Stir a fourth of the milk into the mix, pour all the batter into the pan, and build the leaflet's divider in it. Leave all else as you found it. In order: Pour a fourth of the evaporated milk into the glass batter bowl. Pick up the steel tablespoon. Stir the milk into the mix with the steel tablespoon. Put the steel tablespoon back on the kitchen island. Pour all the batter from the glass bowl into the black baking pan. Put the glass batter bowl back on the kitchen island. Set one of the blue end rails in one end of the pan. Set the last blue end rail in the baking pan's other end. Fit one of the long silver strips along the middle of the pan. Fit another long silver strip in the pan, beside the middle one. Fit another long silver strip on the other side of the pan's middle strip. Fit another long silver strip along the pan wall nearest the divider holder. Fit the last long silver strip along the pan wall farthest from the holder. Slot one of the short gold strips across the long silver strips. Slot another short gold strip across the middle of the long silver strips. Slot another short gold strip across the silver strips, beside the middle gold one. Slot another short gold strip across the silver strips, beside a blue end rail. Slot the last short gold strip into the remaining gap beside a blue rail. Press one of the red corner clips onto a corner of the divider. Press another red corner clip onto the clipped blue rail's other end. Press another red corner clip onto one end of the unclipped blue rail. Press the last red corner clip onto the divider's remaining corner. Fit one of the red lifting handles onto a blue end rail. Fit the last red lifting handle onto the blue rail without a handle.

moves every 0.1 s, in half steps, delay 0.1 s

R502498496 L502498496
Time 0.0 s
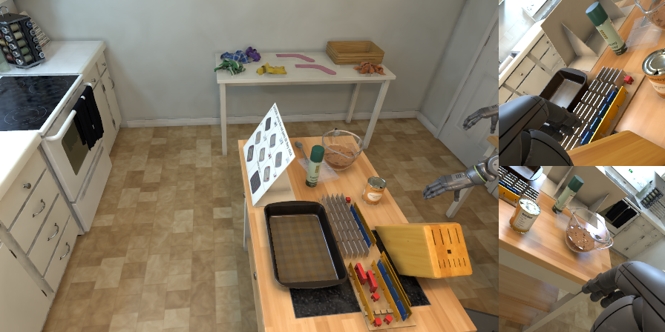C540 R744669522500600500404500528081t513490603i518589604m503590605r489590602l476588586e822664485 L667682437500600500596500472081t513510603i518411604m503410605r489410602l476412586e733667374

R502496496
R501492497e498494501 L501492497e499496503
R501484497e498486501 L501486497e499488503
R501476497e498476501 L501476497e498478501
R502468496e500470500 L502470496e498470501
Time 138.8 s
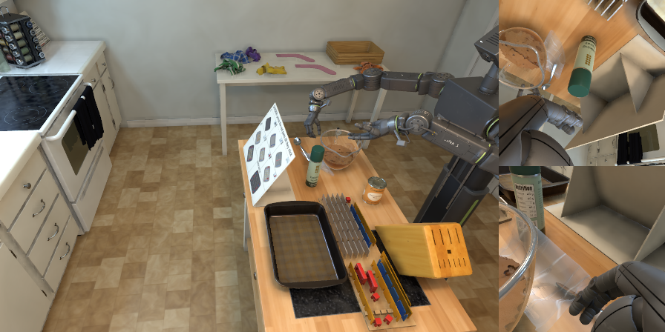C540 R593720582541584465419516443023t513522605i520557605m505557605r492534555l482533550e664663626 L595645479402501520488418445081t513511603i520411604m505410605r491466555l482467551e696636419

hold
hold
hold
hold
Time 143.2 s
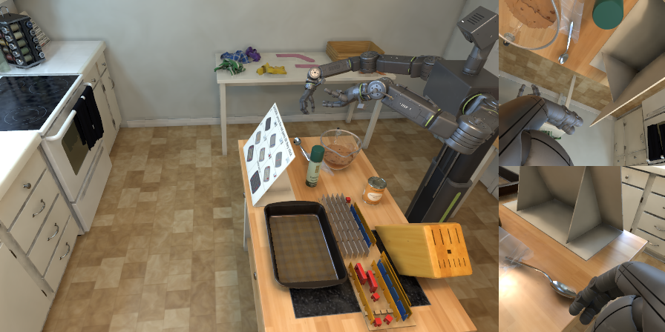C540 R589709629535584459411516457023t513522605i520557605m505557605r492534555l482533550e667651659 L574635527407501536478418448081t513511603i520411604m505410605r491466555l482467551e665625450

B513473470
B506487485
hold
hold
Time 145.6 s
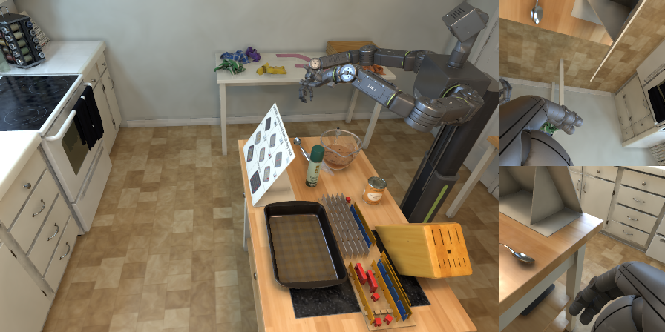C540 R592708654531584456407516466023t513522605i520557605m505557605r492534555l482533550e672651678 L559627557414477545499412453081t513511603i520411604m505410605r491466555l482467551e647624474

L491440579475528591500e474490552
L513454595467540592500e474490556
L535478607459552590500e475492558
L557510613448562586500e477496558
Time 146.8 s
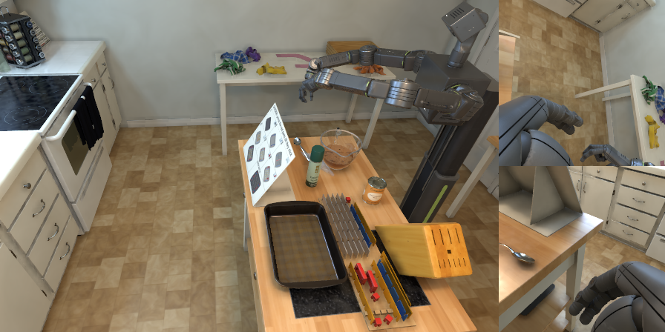C540 R592708654531584456407516466023t513522605i520557605m505557605r492534555l482533550e672651678 L580653595537520591572432486081t513511603i520411604m505410605r491466555l482467551e637620501

L487610401398522520500e494498552
L478580398408514518500e495500548
L475552405422506517500e497500537
L478532419436502515500e498500533
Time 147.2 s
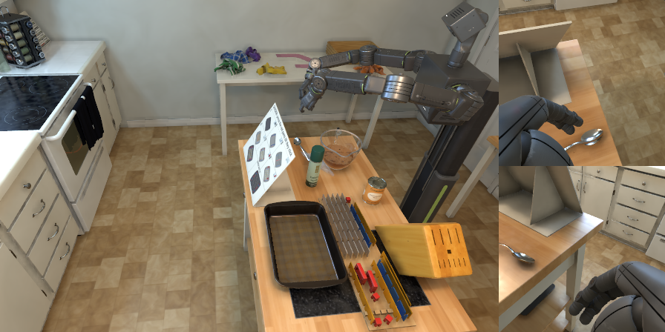C540 R592709654531584456407516466023t513522605i520557605m505557605r492534555l482533550e672651678 L578677579543571555579441514081t513511603i520411604m505410605r491466555l482467551e637619509

L484516438453500511500e497500527
L490506461469500508500e498504521
Le499504515
L500500492
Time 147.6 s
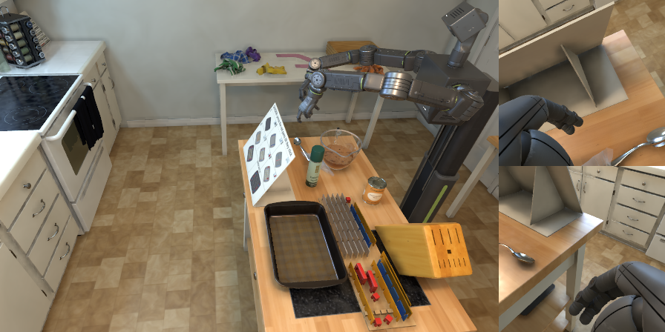C540 R592708654531584456407516466023t513522605i520557605m505557605r492534555l482533550e672651678 L575682567538588530583454530081t513511603i520411604m505410605r491466555l482467551e636618512

hold
hold
hold
hold
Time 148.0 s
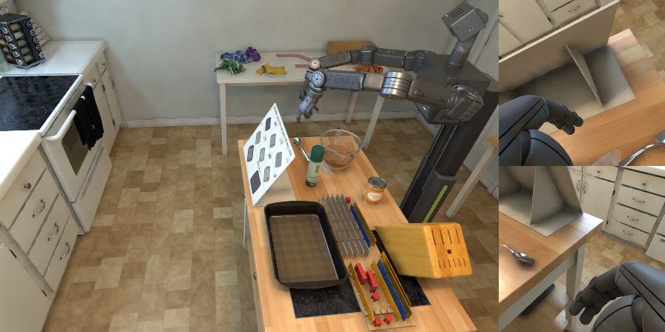C540 R592709654531584456407516466023t513522605i520557605m505557605r492534555l482533550e672651678 L574682566537589527584455531081t513511603i520411604m505410605r491466555l482467551e637618513

hold
L505498495
hold
hold
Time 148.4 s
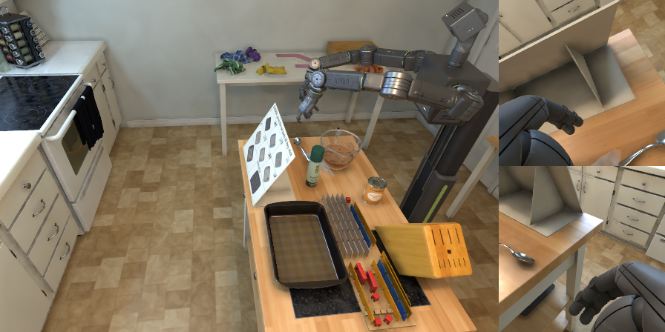C540 R592709654531584456407516466023t513522605i520557605m505557605r492534555l482533550e672651678 L574682566537589527584455531081t513511603i520411604m505410605r491466555l482467551e637618513

hold
hold
hold
hold
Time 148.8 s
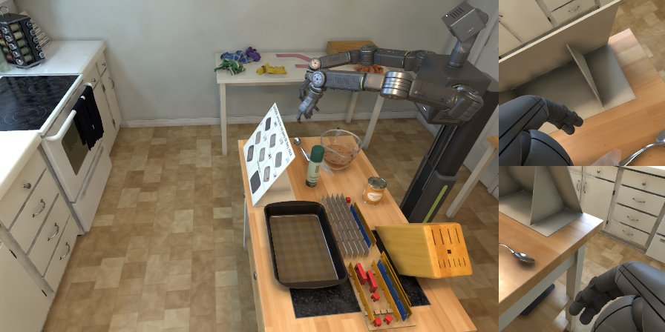C540 R592708654531584456407516466023t513522605i520557605m505557605r492534555l482533550e672651678 L574682566537589527584455531081t513511603i520411604m505410605r491466555l482467551e637618512

hold
hold
hold
hold
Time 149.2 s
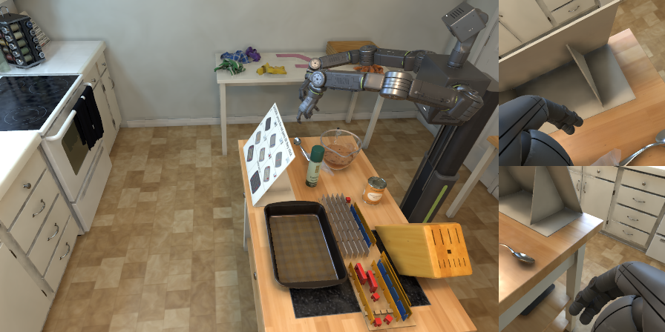C540 R592709654531584456407516466023t513522605i520557605m505557605r492534555l482533550e672651678 L574682566537589527584455531081t513511603i520411604m505410605r491466555l482467551e637618512

hold
hold
hold
hold
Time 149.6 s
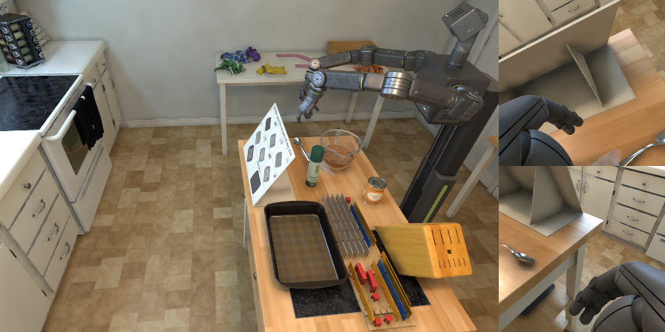C540 R592709654531584456407516466023t513522605i520557605m505557605r492534555l482533550e672651678 L574682566537589527584455531081t513511603i520411604m505410605r491466555l482467551e637618512

hold
hold
hold
hold
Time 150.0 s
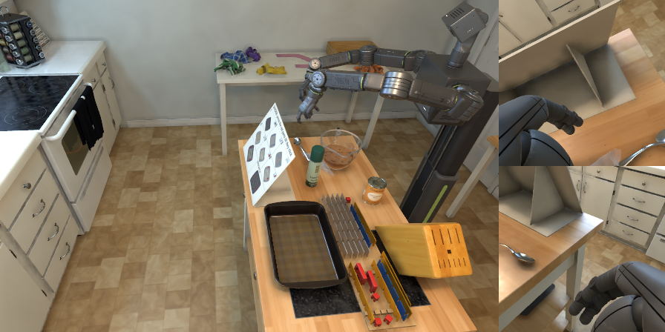C540 R592709654531584456407516466023t513522605i520557605m505557605r492534555l482533550e672651678 L574682566537589527584455531081t513511603i520411604m505410605r491466555l482467551e637618512

hold
hold
hold
hold
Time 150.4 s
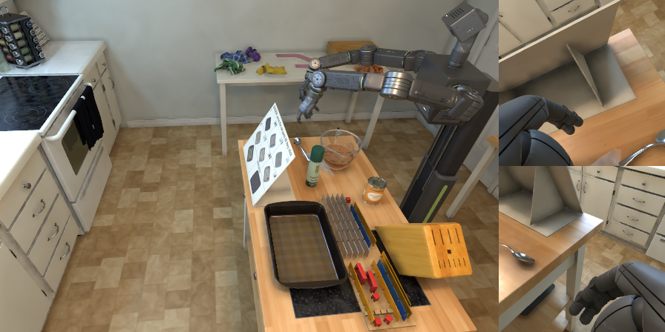C540 R592709654531584456407516466023t513522605i520557605m505557605r492534555l482533550e672651678 L574682566537589527584455531081t513511603i520411604m505410605r491466555l482467551e637618512

hold
hold
hold
hold
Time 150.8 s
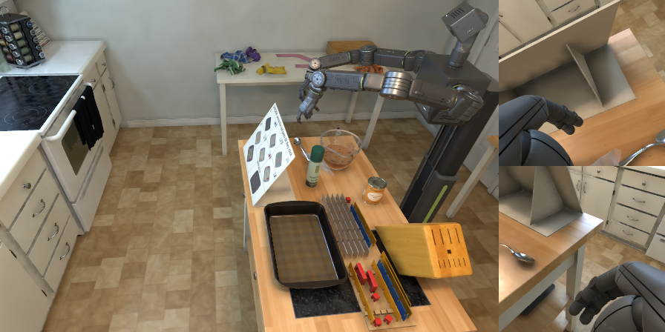C540 R592709654531584456407516466023t513522605i520557605m505557605r492534555l482533550e672651678 L574682566537589527584455531081t513511603i520411604m505410605r491466555l482467551e637618512

hold
hold
hold
hold
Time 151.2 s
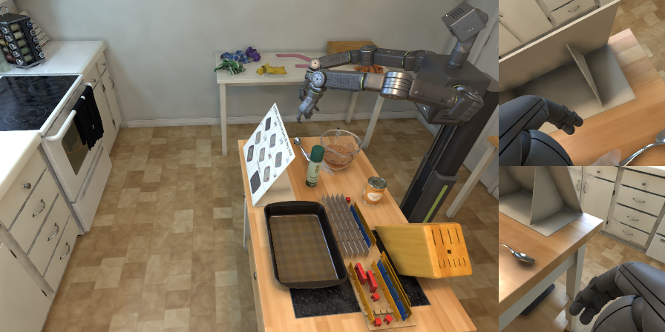C540 R592709654531584456407516466023t513522605i520557605m505557605r492534555l482533550e672651678 L574682566537589527584455531081t513511603i520411604m505410605r491466555l482467551e637618512

hold
hold
hold
hold
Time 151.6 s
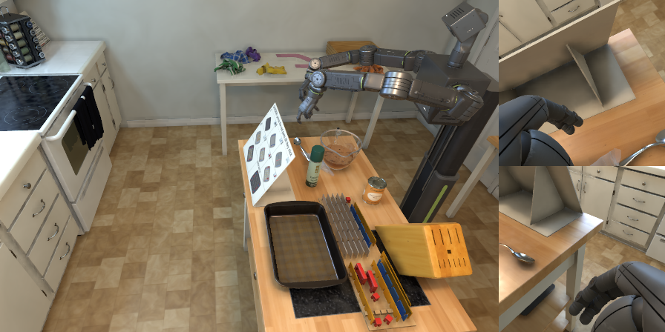C540 R592709654531584456407516466023t513522605i520557605m505557605r492534555l482533550e672651678 L574682566537589527584455531081t513511603i520411604m505410605r491466555l482467551e637618512

hold
hold
hold
hold
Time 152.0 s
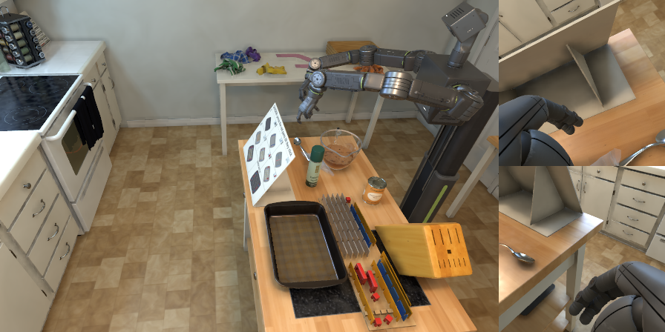C540 R592709654531584456407516466023t513522605i520557605m505557605r492534555l482533550e672651678 L574682566537589527584455531081t513511603i520411604m505410605r491466555l482467551e637618512

hold
hold
hold
hold
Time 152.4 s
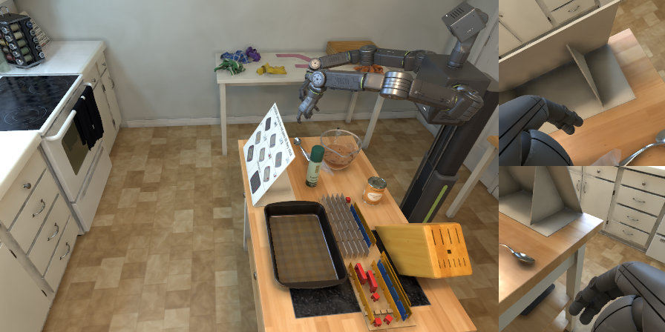C540 R592709654531584456407516466023t513522605i520557605m505557605r492534555l482533550e672651678 L574682566537589527584455531081t513511603i520411604m505410605r491466555l482467551e637618512

hold
hold
hold
hold
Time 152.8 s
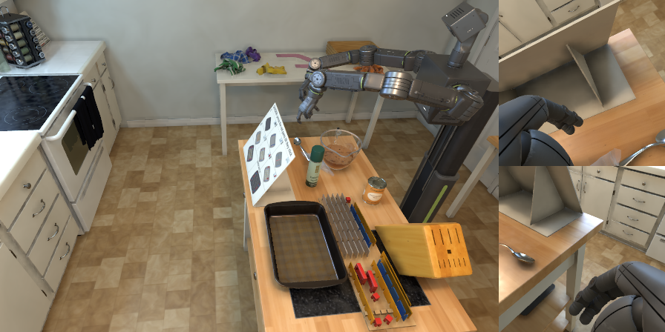C540 R592709654531584456407516466023t513522605i520557605m505557605r492534555l482533550e672651678 L574682566537589527584455531081t513511603i520411604m505410605r491466555l482467551e637618512

hold
hold
hold
hold
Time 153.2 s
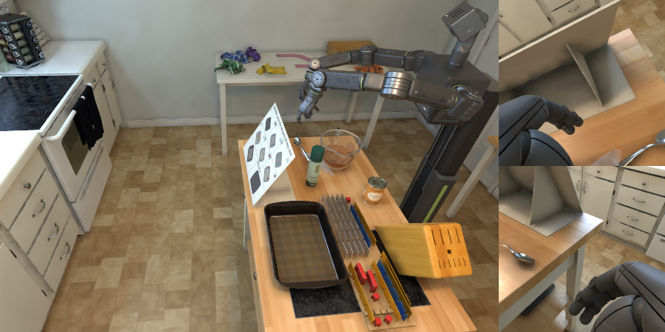C540 R592709654531584456407516466023t513522605i520557605m505557605r492534555l482533550e672651678 L574682566537589527584455531081t513511603i520411604m505410605r491466555l482467551e637618512

hold
hold
hold
hold
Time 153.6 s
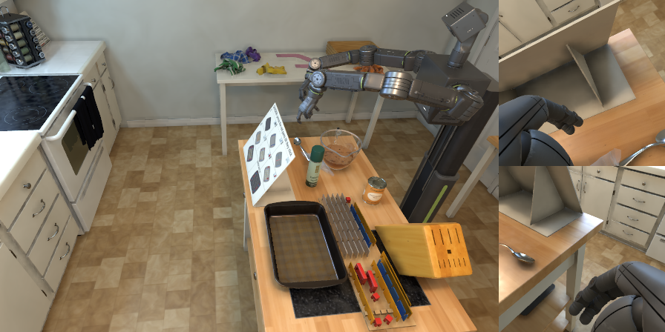C540 R592709654531584456407516466023t513522605i520557605m505557605r492534555l482533550e672651678 L574682566537589527584455531081t513511603i520411604m505410605r491466555l482467551e637618512

R489502455511500502500t500501500i500499500m500499500 L512536500504488489500t500499500i500503501m500501500
R474506411521498504500 L520574500506476478500t500494501i500509501m500507500
R463508377528498507500 L524604499509468472500t500489501i500514501m500512500
R460510369530498506500m500499500e447476449 L524616497511466471500t500485501i500512500m500512500
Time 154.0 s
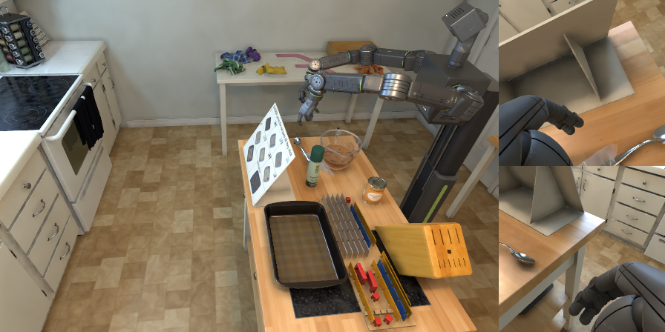C540 R590709648530587460407517466022t513522605i520556605m505556605r492534555l482533550e670650677 L576687566540586531579450535081t513509604i520414605m505412605r491466555l482467551e636621513

R460510369530498508500e441472438 L522624498508472478500t500487500i500511500m500512500
R462510371532498508500 L518632500505482485500t500489500i500504500m500511500
R464510370532498508500 L514636499503490493500t500494500i500505500m500505500
R462510371532498508500 L508630498t500496500i500504500m500505500
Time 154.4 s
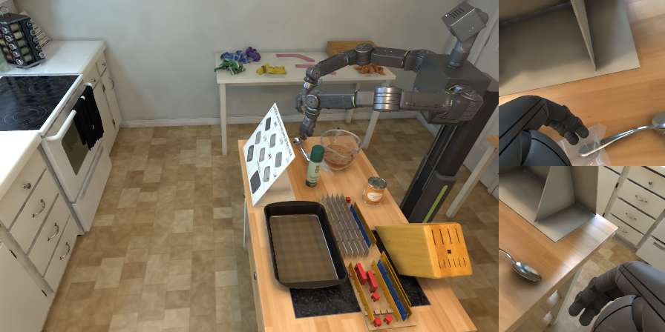C540 R582712627528593477407520468021t513522605i520556605m505556605r492534555l482533550e661646667 L579708567546578542564438545053t513493604i520429606m505427605r491466555l482467551e634635515

R462510371530500506500 L505592497t500490499i500505499m500504499r500500499l500500499
R464514370530500506500e441492369 L504548497t500499500i500501500m500502500r501500500
R473532375526500507500 Lt500491499i500505499m500505499r500500499
R485550383522498506500 Lt500504500i500499500m500500501r500500501
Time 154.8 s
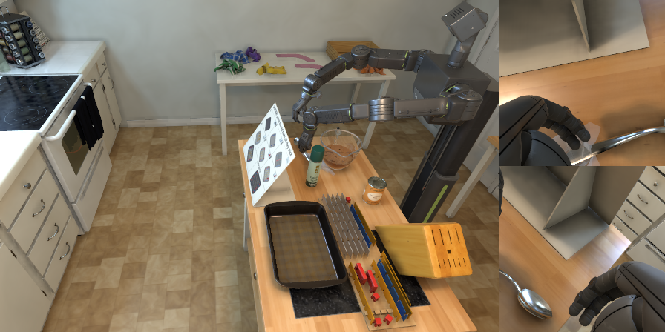C540 R575714606525597494407522472021t513522605i520556605m505556605r492534555l482533550e650644649 L580725567547577544562436545040t513485604i520433605m505433605r492466555l482467550e635647519

R501574400513498506500 Lm500499500
R510586418
R514568448 Lm500499500
hold
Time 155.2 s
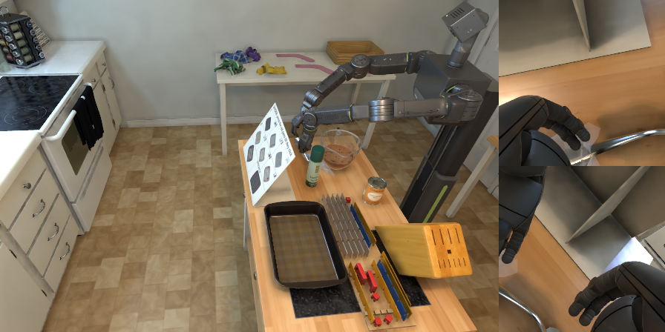C540 R573725587522597504406523473021t513522605i520556605m505556605r492534555l482533550e645650630 L580726566546577544563437545043t513488604i520433605m505433605r492466556l482467550e635648519

hold
hold
hold
hold
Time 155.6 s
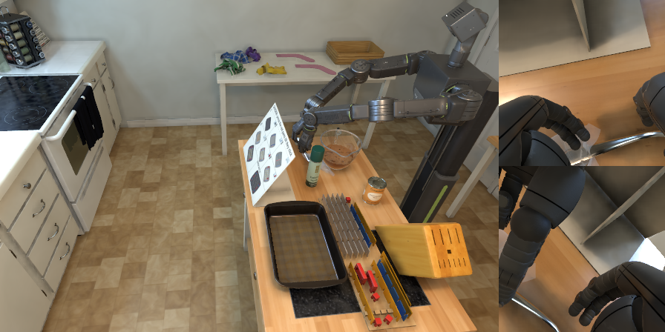C540 R574730584522598504406522473021t513522605i520556605m505556605r492534555l482533550e645653626 L580726567546577544563437545044t513489604i520432605m505432605r492466556l482467550e635648519

hold
hold
R505500503 L504498501
hold
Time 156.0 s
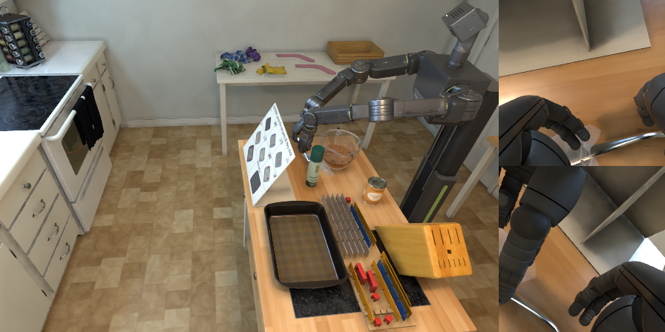C540 R574730584522598504406522473021t513522605i520556605m505556605r492534555l482533550e645653627 L580726566546577544563437545044t513489604i520432605m505432605r492466556l482467550e635648520

hold
hold
hold
hold
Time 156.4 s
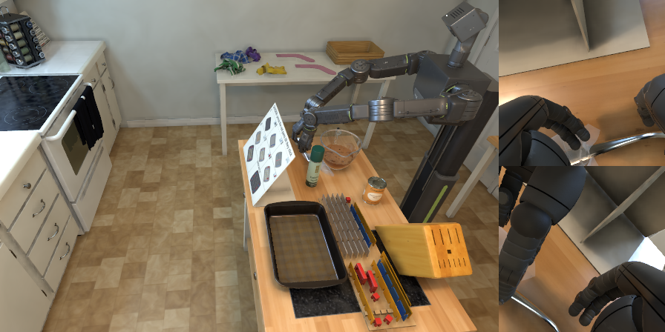C540 R574730585522598504406522473021t513522605i520556605m505556605r492534555l482533550e645653627 L580726567546577544563437545044t513489604i520432605m505432605r492466556l482467550e635648520

hold
hold
hold
hold
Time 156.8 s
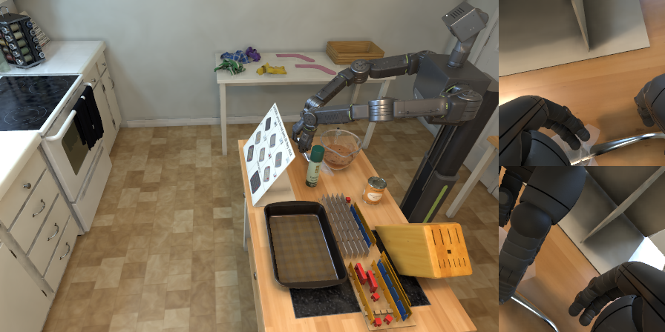C540 R574730585522598504406522473021t513522605i520556605m505556605r492534555l482533550e645653627 L580726567546577544563437545044t513489604i520432605m505432605r492466556l482467550e635648520

hold
hold
hold
hold
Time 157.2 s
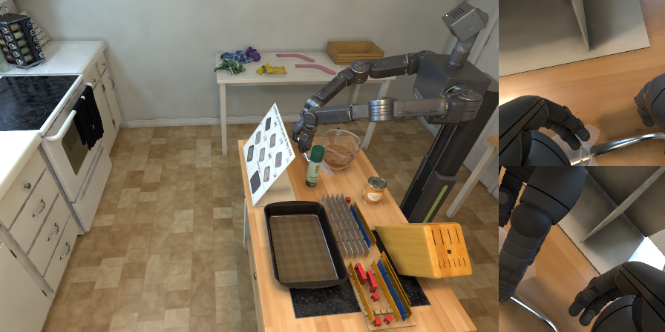C540 R574730585522598504406522473021t513522605i520556605m505556605r492534555l482533550e645653627 L580726567546577544563437545044t513489604i520432605m505432605r492466556l482467550e635648520

hold
hold
hold
hold
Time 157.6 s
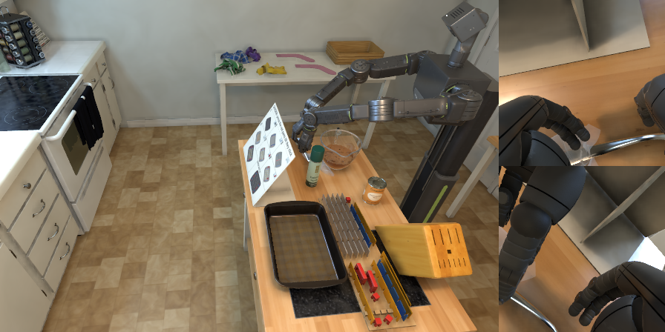C540 R574730585522598504406522473021t513522605i520556605m505556605r492534555l482533550e645653627 L580726567546577544563437545044t513489604i520432605m505432605r492466556l482467550e635648520

hold
hold
hold
hold
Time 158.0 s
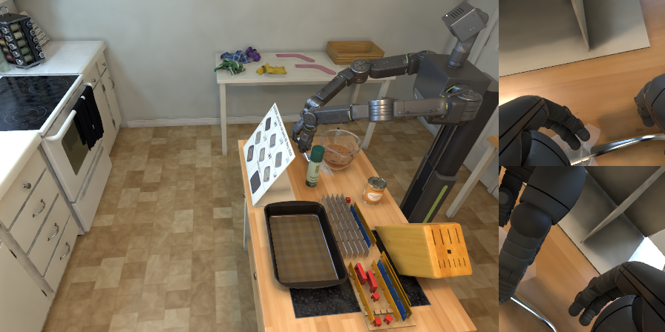C540 R574730585522598504406522473021t513522605i520556605m505556605r492534555l482533550e645653627 L580726567546577544563437545044t513489604i520432605m505432605r492466556l482467550e635648520

hold
hold
hold
hold
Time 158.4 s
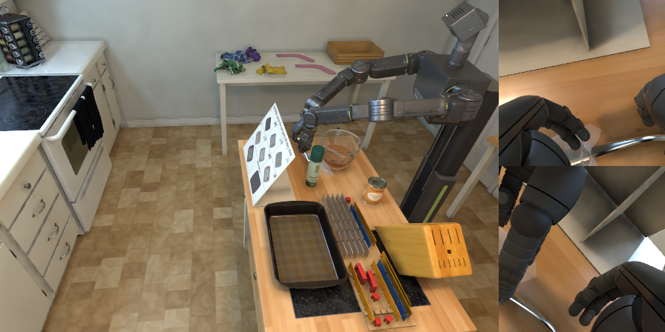C540 R574730585522598504406522473021t513522605i520556605m505556605r492534555l482533550e645653627 L580726567546577544563437545044t513489604i520432605m505432605r492466556l482467550e635648520

hold
hold
hold
hold
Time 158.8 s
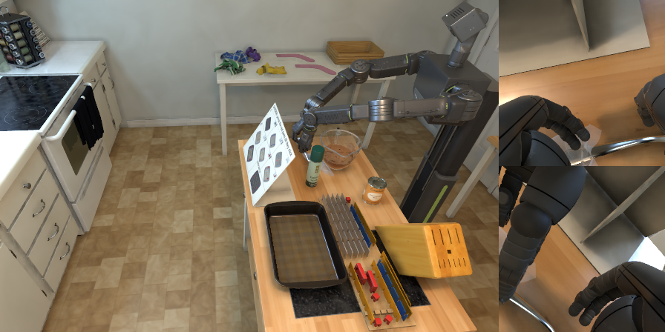C540 R574730585522598504406522473021t513522605i520556605m505556605r492534555l482533550e645653627 L580726567546577544563437545044t513489604i520432605m505432605r492466556l482467550e635648520

hold
hold
hold
hold
